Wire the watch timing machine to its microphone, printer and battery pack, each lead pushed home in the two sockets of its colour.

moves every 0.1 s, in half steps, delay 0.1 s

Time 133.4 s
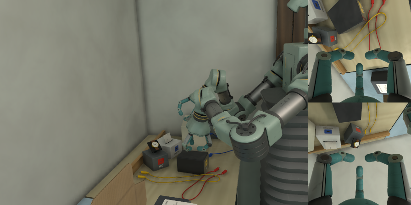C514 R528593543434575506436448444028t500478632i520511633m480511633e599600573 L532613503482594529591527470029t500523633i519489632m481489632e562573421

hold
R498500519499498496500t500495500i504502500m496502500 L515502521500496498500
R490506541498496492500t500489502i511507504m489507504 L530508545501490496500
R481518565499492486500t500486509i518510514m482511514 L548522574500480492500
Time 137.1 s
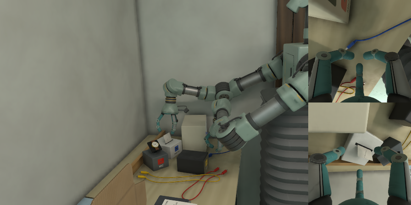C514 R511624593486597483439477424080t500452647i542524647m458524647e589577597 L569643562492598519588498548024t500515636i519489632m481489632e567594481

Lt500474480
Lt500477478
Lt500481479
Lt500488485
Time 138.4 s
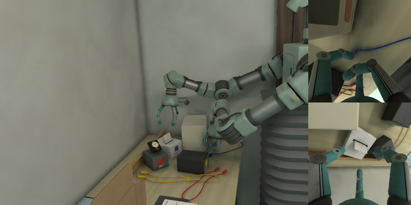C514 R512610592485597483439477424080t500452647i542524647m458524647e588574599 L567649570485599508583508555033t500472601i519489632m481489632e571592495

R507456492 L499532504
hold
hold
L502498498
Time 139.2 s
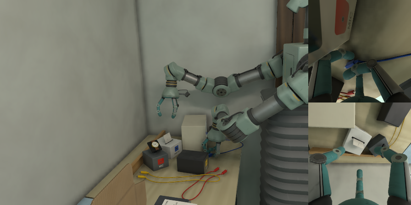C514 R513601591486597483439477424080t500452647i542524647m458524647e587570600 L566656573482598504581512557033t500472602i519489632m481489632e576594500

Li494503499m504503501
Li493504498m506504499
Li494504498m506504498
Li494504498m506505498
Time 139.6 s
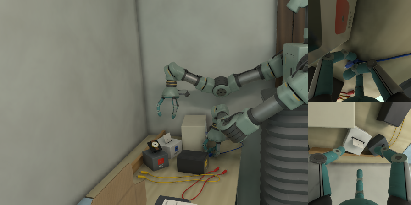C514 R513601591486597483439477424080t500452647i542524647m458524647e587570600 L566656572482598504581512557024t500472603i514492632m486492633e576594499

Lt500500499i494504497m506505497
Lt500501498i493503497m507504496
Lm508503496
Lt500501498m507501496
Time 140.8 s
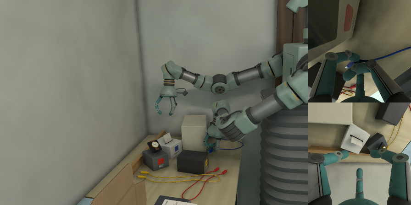C514 R510599590488598482440478423055t500464637i531518637m469518638e584566598 L566648572480598506583514555015t500473600i509497631m491497631e573592499

R492490434498486488500i492495497m509495496 L476446464511554545500
R521492424497484486500i497498499m502499499 L465458471511558551500
R539492422497482484500t500502499i497498499m503498499 L462464475507558554500
R554494427497482484500t500499501 L463466479504556556500
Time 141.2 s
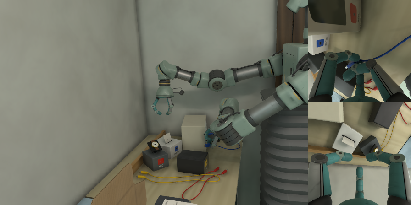C514 R508598580496598479444481419037t500473633i522513633m477513633e579559590 L562640567461590521590532530015t500472600i509497631m491497631e567591488

R563494429496480482500t500496502i494497497m506496497e505512503 L463468479500554559500e468476447
R568494436494480483500t500503500i499500500m501499500e510506529 L465472481497552562500e468472454
R574494443494480483500t500504499e513494544 L465472479495548564500e469468458
R571496450493484485500e514492546 L465472481494546567500e472470463
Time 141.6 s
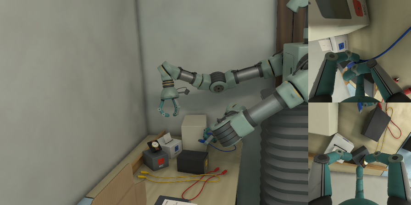C514 R517597569507597478452484414031t500473634i519511631m481511632e580562590 L555634564442573536580560504015t500472600i509497631m491497631e563588479

R571498456493486485500e513492544 L465472481492542569500e473468469
R563502460493488487500e512492538 L463470481488538570500e477468476
R558506465e511496530 L461470480487534572500e478468482
R547512470496494493500 L459468478485530573500e479468488
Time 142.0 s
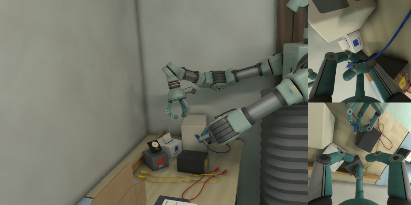C514 R528598562516596476458484411031t500476633i520512632m479512633e583561598 L548630561428551548550585485015t500472600i509497631m491497631e559584474

R537518474 L454466477485526573500e479466490
R526524480 L454466477485520566500e482468492
R517524486 L455466479488514558500e484472493
R510518492 L468474484492508539500
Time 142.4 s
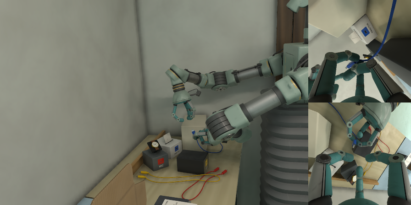C514 R534601558519595475459484410031t500476633i520512632m479512633e585563601 L541624558421525555511595472015t500472600i509497631m491497631e555579472

hold
hold
hold
hold
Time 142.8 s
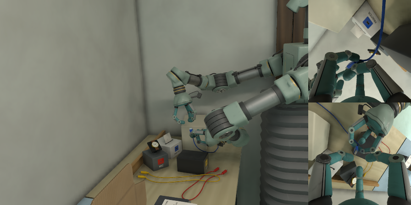C514 R534603557519595475459484410031t500476633i520512632m479512633e585565601 L537622557419517557498595470015t500473600i509497631m491497631e554577471

hold
hold
R502498500
R502498502 L502498502
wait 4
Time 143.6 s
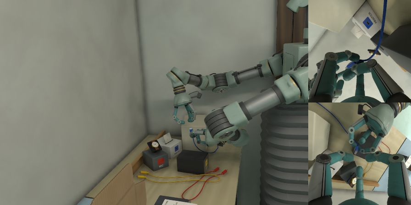C514 R534603557519595475459484410031t500476633i520512632m479512633e585565601 L537622557419517557499595470015t500472600i509497631m491497631e554577471

Rt500501501i496497501m504498501
hold
Ri496497501m504498501
Rt500500501i496498501m504498501
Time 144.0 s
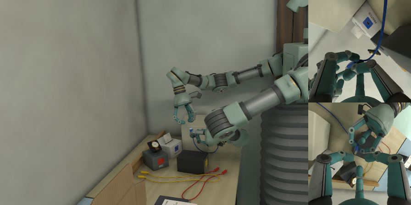C514 R534603557519595475459484410027t500476633i518510633m482510633e585565601 L537622557419517557499595470015t500472600i509497631m491497631e554577471

Ri495498501m504498501
Ri495498501m504497501
Rt500500501i496497501m504497501
Ri496497501m505497501
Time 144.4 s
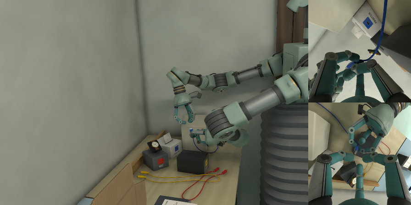C514 R534603558519595475459484410021t500476634i513508634m486508635e585565601 L537622557419517557499595470015t500472600i509497631m491497631e554577471

Rt500499501i496497501m505498501
Ri495497501m505498501
Rt500499501i495498501m505498501
Ri495498501m505497501
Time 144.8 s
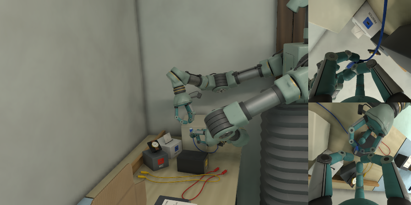C514 R534603558519595475459484410013t500476635i509505636m491505636e585565601 L537622557419517557499595470015t500473600i509497631m491497631e554577471

Rt500500501i495497500m505497500
Ri495497500m505497500
Ri495498500m505498500
Rt500500501i495498500m505498500
Ri495499500m505498500
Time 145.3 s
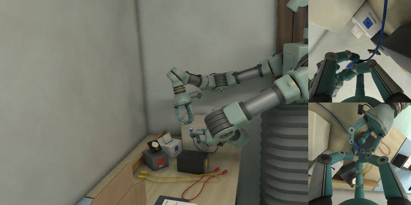C514 R534603558519595475459484410009t500476637i506502639m494502640e585565601 L537622557419517557499595470015t500472600i509497631m491497631e554577471

Ri495499500m505498500
Rt500499501i496500501m504499501
Ri497500501m503500501
Rt500498502i498501501m502501501
Rt500498503i499501502m501501502
Rt500498503i499502502m501501502
Rt500498503i500501502m500501502
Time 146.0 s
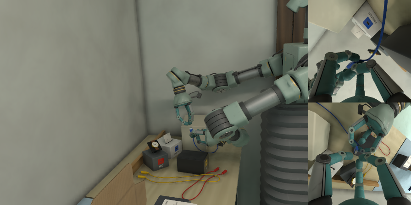C514 R534603558519595475459484410012t500473640i507503645m493503645e585565601 L537622557419517557499595470015t500472600i509497631m491497631e554577471

Rt500497502i500501501
Rt500497502
Rt500496502
Rt500496503
R501498496502498500500t500495503 Lt500500501
R495506485508496490500 L501498494509500492500
R488514474518492478500 L500498490517500482500
R482520463524490468500e443438385 L499498484525500474500t500500498
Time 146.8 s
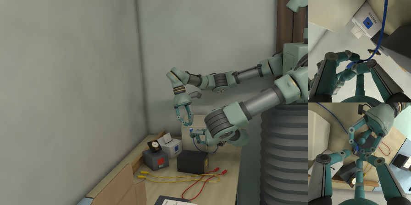C514 R534604557520595476460485410018t500465646i507504646m492504647e585565600 L537622557419517557499595470015t500472601i509497631m491497631e554577471

R482522461528490468500e444436361 L499496484527500472500
R492524471522492477500 L499496486520502479500e498498470
R505524483
R515526495
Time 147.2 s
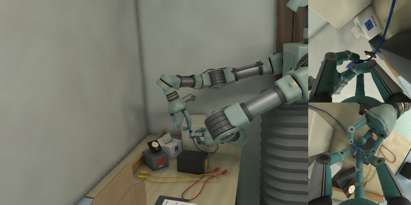C514 R531608552537592490464504407019t500464646i507504646m492504647e576556582 L537622555422520559513598483015t500472599i509497631m491497631e554577466

R518524500
R515520505
R513514505
R511506506
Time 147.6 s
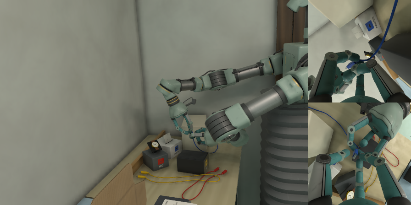C514 R533612551538592492465507407019t500464646i507504646m492504647e577558581 L537622555423521560514598485015t500472599i509497631m491497631e554577464

R510500508
R510498508
R508496507
hold
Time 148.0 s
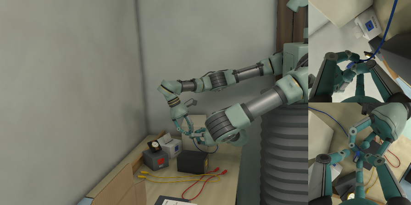C514 R534613552538592492465507407019t500464646i507504646m492504647e578559583 L537622555423521560514598485015t500472599i509497631m491497631e554577464

hold
L502498500
hold
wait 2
R504496501
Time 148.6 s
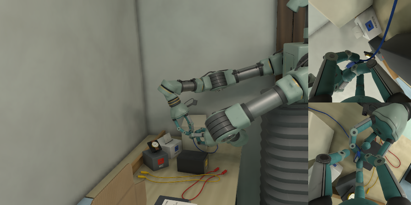C514 R534613553538592492465507407019t500464646i507504646m492504647e578560584 L537622555423521560514598485015t500472599i509497631m491497631e554577464

hold
hold
Rt500507503
Rt500506503
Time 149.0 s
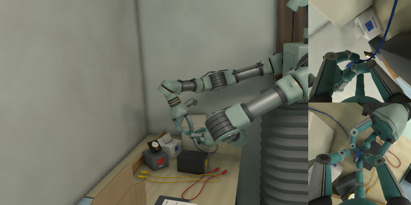C514 R534613553538592492465507407019t500464646i507504647m492504647e578560584 L537622555423521560514598485015t500472599i509497631m491497631e554577464

Rt500506503
Rt500509501
Rt500511500
Rt500512499
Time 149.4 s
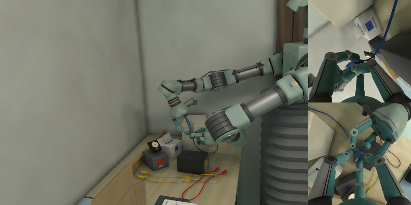C514 R534613553538592492465507407012t500474650i507504647m492504647e578560584 L537622555423521560514598485015t500472599i509497631m491497631e554577464

Rt500514497
Rt500512497
Rt500515496
Rt500515495i499497500m502497499
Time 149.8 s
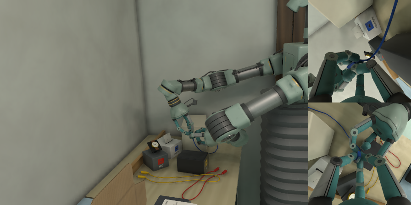C514 R534613553538592492465507407007t500485649i508506647m492506647e578560584 L537622555423521560514598485015t500473599i509497631m491497631e554577464

Rt500517493i498495499m502494498
Rt500520490i497491498m503491497
Rt500522487i496488496m503487495
Ri495485494m505485494
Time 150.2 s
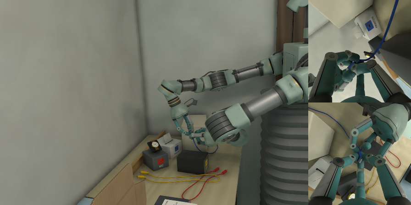C514 R534613553538592492465507407006t500489648i509508649m492507648e578559584 L537622555423521560514598485015t500472599i509497632m491498630e554577464

R506496501502514502500t500502498i497494496m503499498 Lt500500501
R507496503509536502500t500502498i495491496m506503499
R507496505513560503500t500503497i495491496m508506498 Lt500500502
R506496507515574503500t500506496i495491496m510506498
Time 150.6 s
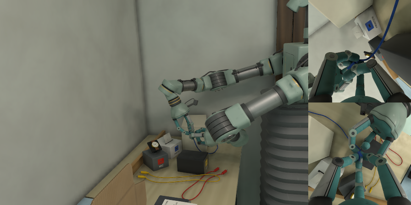C514 R535613553537592491455509411006t500489648i511507648m491504647e578560585 L537622555423521560514598485015t500472600i509496632m492498630e554577464

R506496509515578501500t500509495m510504497
R506496509515580501500t500512495m507499497 Lt500500498
R508494507512580499500
R508496507512580498500
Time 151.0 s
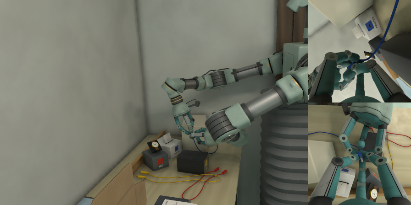C514 R535613554530594484422515439006t500491647i513506649m497510646e580559593 L537622555423521560514598485015t500472600i509496632m492498630e554577464

R508496507511580496500
R508496507511580494500e516500536
R506496507513580493500e510496529
R505496503516578490500e506492517
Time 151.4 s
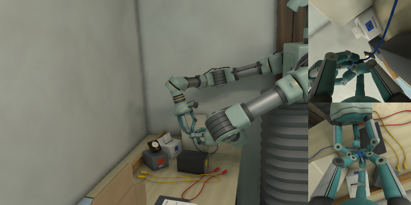C514 R536613555524595478404519479007t500492647i514507649m498511646e583558601 L537622555423521560514598485015t500472599i509496632m491498631e554577464

R504496501520576488500
R504496499521576485500
R504496499521576485500
R504496499521576485500
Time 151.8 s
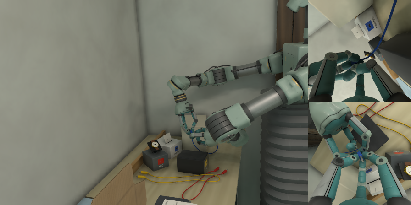C514 R536613555521595479406526523007t500492647i514506649m498511646e584556604 L537622555423521560514598485015t500472599i509496631m491498631e554577464

R504496501518562488500t500501500m494491500
R504496499512540491500i493492495m493492500
R504496499m492492501
Rt500504498i493493495m493492500
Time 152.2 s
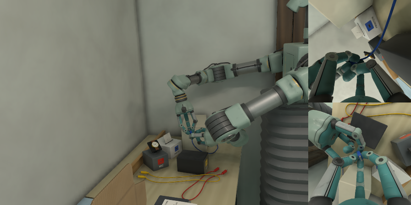C514 R536613556521596482420528554007t500490648i515504649m492505647e584552605 L537622555423521560514598485015t500472599i508496630m491498631e554577464

R503496497500502500500t500506497i494492496m496494500
Rt500508496m501500500
L502496500500498500500
R502498500
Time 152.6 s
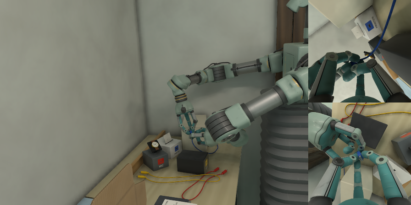C514 R536613556521596482421528555008t500491647i516504649m489500647e583552605 L537622555423521560514598485015t500472599i508496631m491498631e554577464

hold
R502498500500502500500
R504496499509518502500
R506496499517536505500
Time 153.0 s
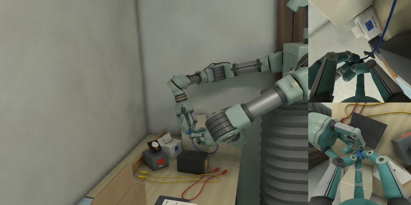C514 R536613556521596481422528556008t500491647i516504649m490502647e583552605 L537622555422521560515598485015t500472599i508497631m491498631e554577464

R507494496526552505500
R509494496527558502500
R507494496529558500500
R505496495528558498500
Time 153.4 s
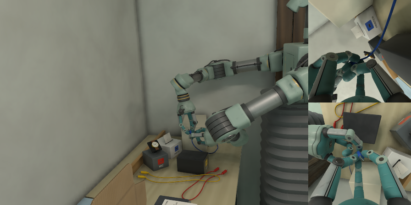C514 R537612556515598489439518577008t500491647i518503649m490502647e583548606 L537622555422521560515598485015t500472599i508497631m490498631e554577464

R505496495530558496500
R503496495527560494500
R503496495527560490500e478474454
R503496497526556488500
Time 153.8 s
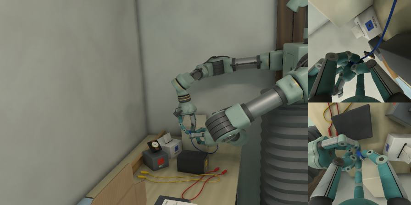C514 R537612555516599500467505594008t500492647i518503649m490502647e581542602 L537622555423521560515598485014t500472599i508497630m491498631e554577464

R503496497519540492500
R504496499511522496500 L502498500
hold
hold
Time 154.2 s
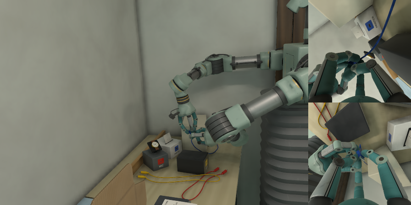C514 R537612555521598506489496599008t500492647i518502649m490502647e578539596 L537622555422521560515598485014t500472599i508497631m491498631e554578464

hold
hold
L502498500497490503500
L502496500493478504500
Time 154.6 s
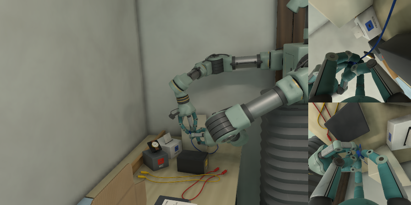C514 R538612555521598506489496599008t500492647i518502649m490502647e578539596 L537622555422521560515598485014t500472599i508497631m491498631e554578465

L504496501489468504500e530546535
L504496501487464505500
L504496501487462505500
L504498499487464505500
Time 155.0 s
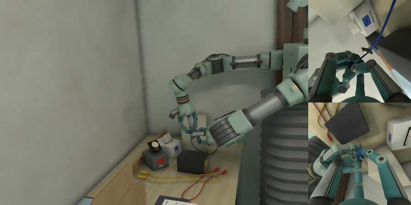C514 R537612555521598506489496599008t500492647i518502649m490502647e578538596 L537622555413522545515597482014t500472599i508497631m491498631e558584468

R502498500 L504498499491474504500
hold
L502498500498494502500
hold
